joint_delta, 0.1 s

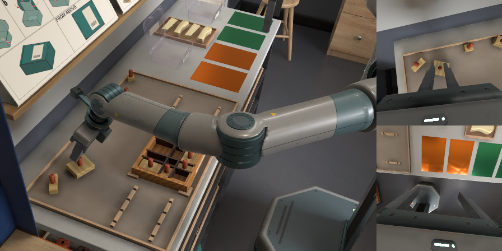R joints 106 45 -85 122 -72 98 -101, 482 -202 261, 0 0 -100, 0 -100 0, 128. L joints 87 51 -94 60 87 -58 10, 812 534 80, 43 0 -90, 0 -100 0, 29. Torso joints 639. Base. Camera 251 1202 953, 25 -70 -66, -91 -40 8

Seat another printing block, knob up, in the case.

L498499500499500502500500 B500500500
